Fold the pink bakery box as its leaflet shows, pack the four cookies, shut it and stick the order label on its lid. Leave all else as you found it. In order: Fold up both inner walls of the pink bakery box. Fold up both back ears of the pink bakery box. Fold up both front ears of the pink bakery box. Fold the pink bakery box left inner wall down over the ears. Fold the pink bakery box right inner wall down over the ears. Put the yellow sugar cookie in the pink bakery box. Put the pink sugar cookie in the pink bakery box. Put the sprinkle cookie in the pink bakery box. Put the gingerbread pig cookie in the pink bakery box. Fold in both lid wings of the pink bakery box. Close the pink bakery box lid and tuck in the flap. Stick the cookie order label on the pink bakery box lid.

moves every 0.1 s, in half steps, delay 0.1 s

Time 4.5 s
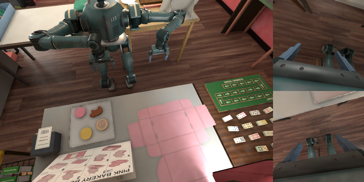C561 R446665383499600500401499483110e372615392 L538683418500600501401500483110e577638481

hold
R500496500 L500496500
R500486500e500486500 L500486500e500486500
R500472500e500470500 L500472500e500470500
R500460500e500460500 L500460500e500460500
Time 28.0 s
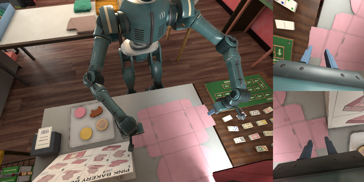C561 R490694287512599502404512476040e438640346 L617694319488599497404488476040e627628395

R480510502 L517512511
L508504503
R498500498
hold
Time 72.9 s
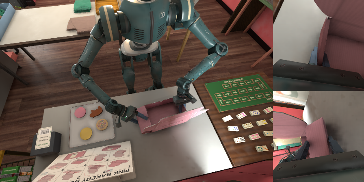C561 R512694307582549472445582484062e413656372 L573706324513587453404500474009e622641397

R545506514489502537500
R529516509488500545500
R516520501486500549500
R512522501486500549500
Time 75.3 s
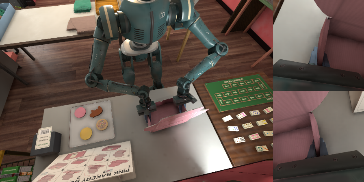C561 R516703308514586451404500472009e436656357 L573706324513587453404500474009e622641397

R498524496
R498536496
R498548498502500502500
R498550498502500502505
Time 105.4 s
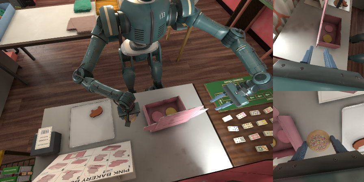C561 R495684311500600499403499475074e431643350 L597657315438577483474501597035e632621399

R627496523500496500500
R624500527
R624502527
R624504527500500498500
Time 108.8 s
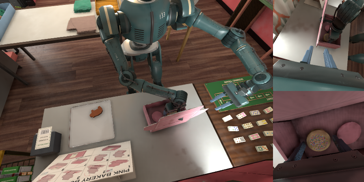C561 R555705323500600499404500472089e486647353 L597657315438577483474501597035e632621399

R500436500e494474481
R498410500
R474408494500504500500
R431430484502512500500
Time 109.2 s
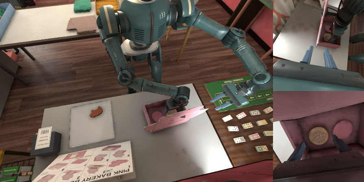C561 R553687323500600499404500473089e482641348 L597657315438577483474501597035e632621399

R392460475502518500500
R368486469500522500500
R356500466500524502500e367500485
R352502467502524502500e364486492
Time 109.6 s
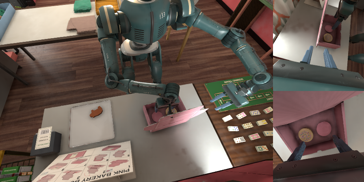C561 R527682317500600499401500488089e458643345 L597657315438577483474500597035e632621399

R352502471502526500500e369492509
R351504477500528500500
R352510489500536502500
R353514506502546502500
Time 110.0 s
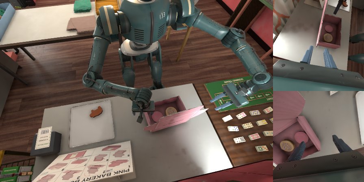C561 R494683313500600499401500511089e430642350 L597657315438577483474500597035e632621399

R356518520502552500500
R357520526500556500500
R357522530500560502500e389466579
R357522532502560502500
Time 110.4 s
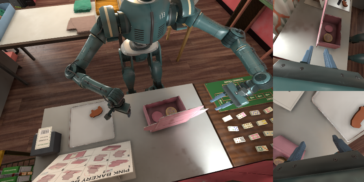C561 R463687319500600499414500551089e405639366 L597657315438577483474501597035e632621399

R359522530502558500500
R365520529500556500500
R386516524500546500500
R418512517500532500500
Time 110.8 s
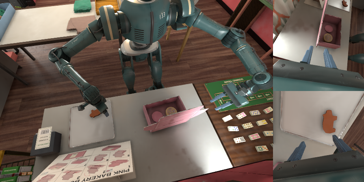C561 R437691325500600500438500579089e388624383 L597657315438577483474501597035e632621399

R451506510500520502500
R480502504
R496500500500502500500
R500500500
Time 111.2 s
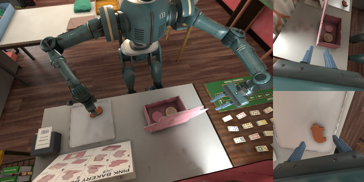C561 R429693327499600500448500586089e386619386 L597657315438577483474501597035e632621399

hold
hold
hold
R494522496500498500483
R487544493
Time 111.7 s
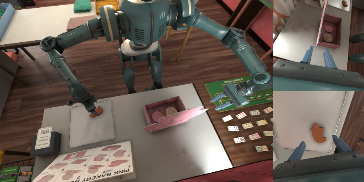C561 R428694326500600500448500586085e386620386 L597657315438577483474501597035e632621399

R483556492500496500500
R483558492
R490550495
R496540498
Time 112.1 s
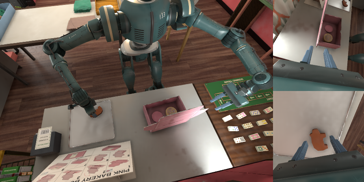C561 R425705325500600500447500585072e388625385 L597657315438577483474501597035e632621399

R500522500
hold
hold
hold
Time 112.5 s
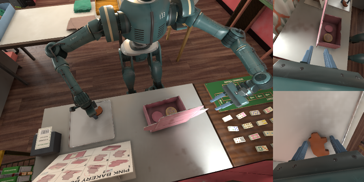C561 R425709325500600500447500585072e388627385 L597657315438577483474501597035e632621399

R498500500500500500497
hold
R500500500500500500497
hold
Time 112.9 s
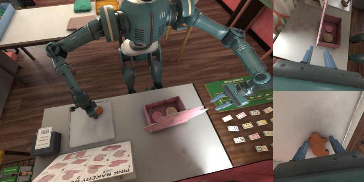C561 R425709325500600500447500585066e388626385 L597657315438577483474501597035e632621399

R500500500500500500497
hold
R500500500500500500497
hold
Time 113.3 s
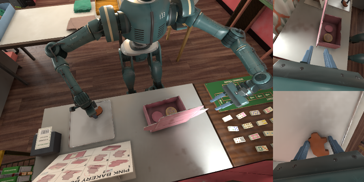C561 R425709325500600500447500585060e388626385 L597657315438577483474501597035e632621399

R500500500500500500497
hold
R500500500500500500497
hold
R500500500500500500497
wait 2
R500478500
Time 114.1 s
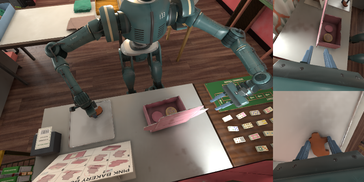C561 R425709325500600500447500585055e388626385 L597657315438577483474501597035e632621399

R502454500
R508428499500496500500
R518416498500490500500
R555430491502472500500
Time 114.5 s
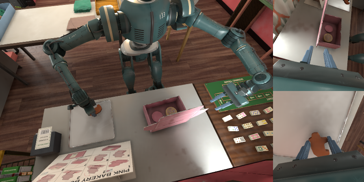C561 R426697325500600499445500583055e387621386 L597657315438577483474501597035e632621399

R596452484502454500500
R622472478500440500500
R632482477500434500500
R640488478500430500500
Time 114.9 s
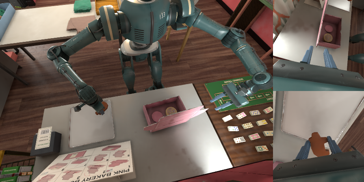C561 R451687320500600500415500553055e397635373 L597657315438577483474501597035e632621399

R639488476500430500500
R639486476500432500500
R638486478500434500500
R638488480498438500500
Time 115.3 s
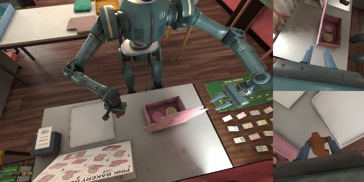C561 R481684315499600500400499503055e420643356 L597657315438577483474501597035e632621399

R640490484498446498500e613498445
R637494492500462498500e614494456
R632500501500478500500e613496470
R626504507e610496481
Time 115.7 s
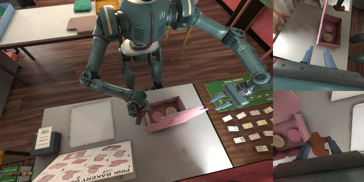C561 R507683312499600500403499475055e445642346 L597657315438577483474501597035e632621399

R618504508500498498500
R592504508
R562502505
R530500503
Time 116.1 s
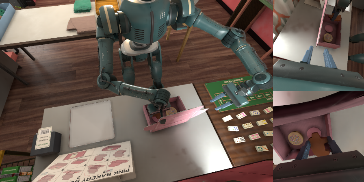C561 R531684313500600500404500472055e464641344 L597657315438577483474501597035e632621399

hold
hold
hold
hold
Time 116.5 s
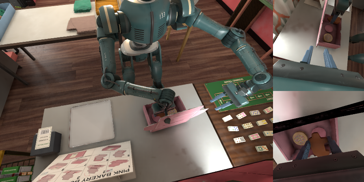C561 R532684313500600500404500472055e464641344 L597657315438577483474501597035e632621399

R500518500
R500538500
R500560500500502500500
R500570500
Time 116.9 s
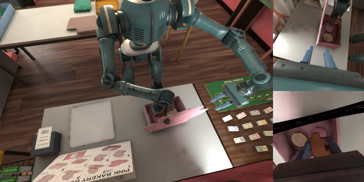C561 R532691313500600500404500473055e464644346 L597657315438577483474501597035e632621399

R500566500
R500552500
R500538500
R500528500
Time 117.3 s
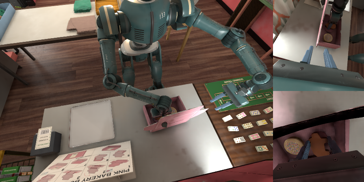C561 R532703313500600500404500473055e465649348 L597657315438577483474501597035e632621399

R500514500
hold
hold
R498500500500500500517
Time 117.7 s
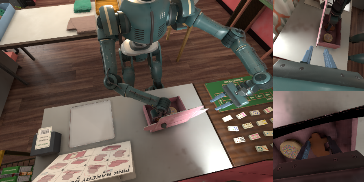C561 R532705313500600500404500473055e465649349 L597657315438577483474501597035e632621399

hold
hold
hold
R500496500
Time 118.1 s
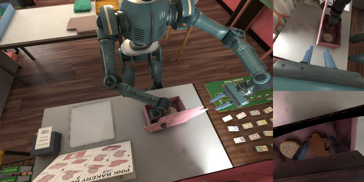C561 R532705313500600500404500473072e465649349 L597657315438577483474501597035e632621399

R500478500
R500452500
R500424500e494470481
R496406500500496500500e490462477
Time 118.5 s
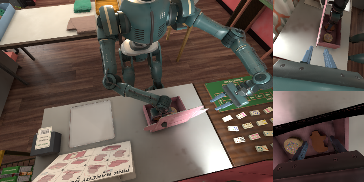C561 R532696313500600499404500473072e464646347 L597657315438577483474501597035e632621399

R474402500498480496500e464464479
R448406500495460490500
R422418497493440485500
R408430496492426481500
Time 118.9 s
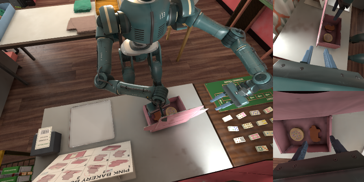C561 R519674313509599497419506442072e450639343 L597657315438577483474501597035e632621399

R406436492490418479500
R413436483490414479500
R439440457490414481500
R470446431490416481500
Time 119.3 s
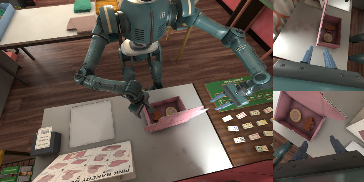C561 R503660307526596500471508405072e430634346 L597657315438577483474501597035e632621399

R495454413492418481500
R508460410492424481500
R510470427491440485500
R508480451493460489500
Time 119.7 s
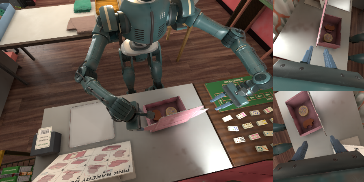C561 R504653291535593511517505402072e440626341 L597657315438577483474500597035e632621399

R504490474496480496500
hold
hold
R500502500498500500500
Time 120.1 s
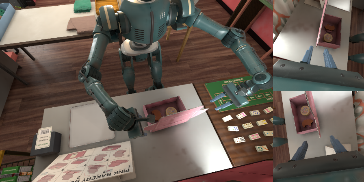C561 R504651288536592513526503404072e443623340 L597657315438577483474501597035e632621399

hold
R502504500500500500463 L498502500500500500495
R506516503 L490512495502500500500
R512532503 L483526492
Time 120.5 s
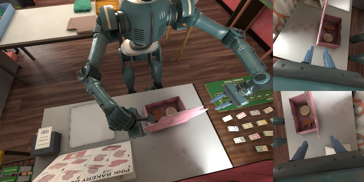C561 R505653288536592512526502404063e443624340 L596658314438577483474500597030e631621398

R516544503 L475538490502500500500
R518548506 L471542489502498500500
R518546506 L473538488504498500500
R514538503 L477530490
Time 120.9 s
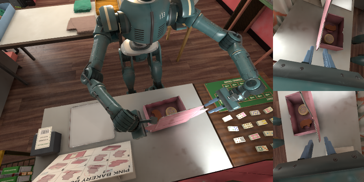C561 R509664289536592512527503404035e445629341 L590667312438577485474498596030e628625395

R508522501 L488518495
hold
hold
hold
hold
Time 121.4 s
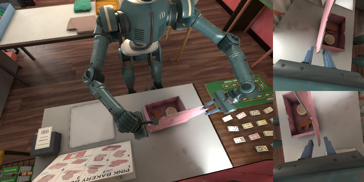C561 R510665289536592512527502404035e445630341 L589669311438577485473498596030e627626395

hold
L500498500
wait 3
R500500500500500500492 L500500500500500502492
hold
L500500500500500500492
R500500500500500500492 L500500500500500500492
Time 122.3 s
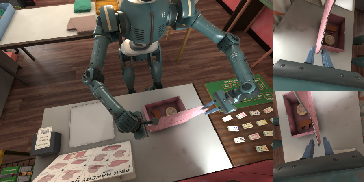C561 R510665289536592512527502404027e445630341 L589669311437576485473497596018e627626395

L500500500500500500492
R500500500500500500492 L500500500500500500494
L500500500500500500496
R500500500500500500495 L500500500500500500497
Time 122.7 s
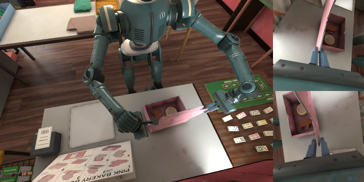C561 R510665289536592512527502404011e445630341 L589669311437576485473498596003e627626395

hold
R500500500500500500497
R500500504500508500500 L498500502500494500497
R499500510500520500500 L495500508500480498500
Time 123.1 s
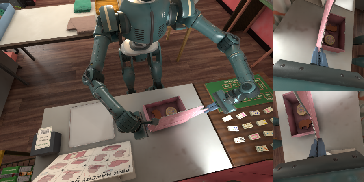C561 R510665289536592512526502403002e444631341 L589669311438576484473498596002e628626395

R499500516500534500500e463512511 L493500513500466498500
R498500522500544502500 L490500519500456498500
R500500524498550502500 L488500521500450498500e535486555
R502500524498552500500 L486500521500448500500e530480549
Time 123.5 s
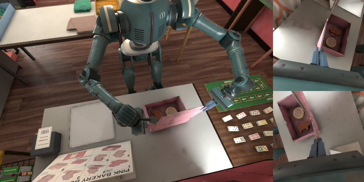C561 R509665293538593501499501400002e436634344 L588669315445577467448499585002e636625407

R504500522498552500500 L484502519500448500500
R506500523498554500500 L480502518498448500500
R506502523498554500500 L481502516498448500500
R508502523498552500500 L479502514498448500500
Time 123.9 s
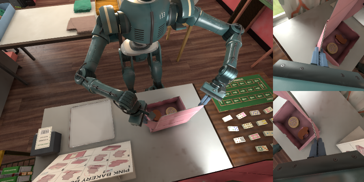C561 R510665298535592484460499408002e431637347 L584669319463576447419501559002e640622414

R510502523498552498500 L479504512498448500500
R512504521496554498500 L477506512496448502500
R512504519496552498500 L477506510494448501500
R512504519496552496500 L477506506494448501500
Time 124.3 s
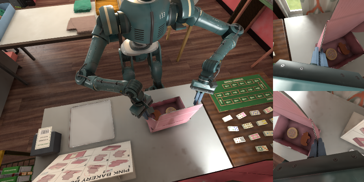C561 R513666303527591468428497431002e432641348 L579669322486574434403503523002e638626411

R515506517496552496500 L478506504494448501500
R517506515495552494500 L480508502492446503500
R515508517491552491500 L480510504488448503500
R512512519487548489500 L481514506484452501500e452540454
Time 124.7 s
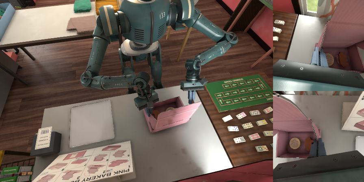C561 R516667307517588455407499463002e439645348 L574670323512569429401501485002e629635401

R506520523477536488500 L485520513474462498500e462540473
R496530528463520487500 L492530519460480493500e478546504
R487536531453506486500 L498536526455494486500e492548525
R483540529451498490500 L502538526453502482500e495544532
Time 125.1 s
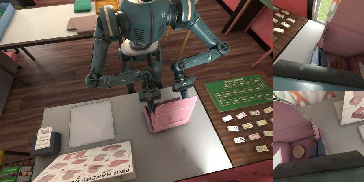C561 R518671312514573433402503482002e436653354 L570674326528549418406497466003e624644401

R484538523455494492500 L504536522457504482500e495536530
R485534517462492497500 L507532517465506483500
R487524511476494500500 L507524513479504486500
R492512505490498501500 L505512506491500493500
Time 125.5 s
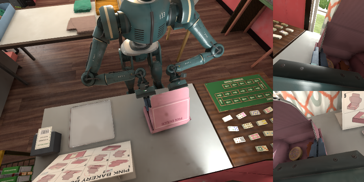C561 R515678318523547415403501474002e427657362 L569681331526518405404499473002e623650406

R496504500498502500500 L506504501498498498500
hold
hold
R496502498500502500540
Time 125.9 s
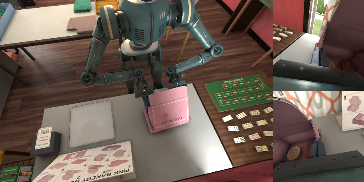C561 R515679318523546414403501474002e427657362 L569681331526517405404499473002e623650406

R496502498500502500540
R498502498500502502540
R500502500502500502540
R500502500502500500540e501494494
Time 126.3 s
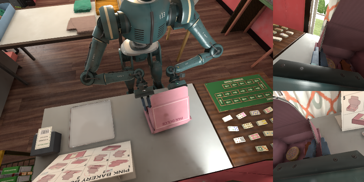C561 R515679318522546414403500475026e427658362 L570682331527518405404500472002e623650406

R500500500500500500535
hold
R500500500500500500500
hold
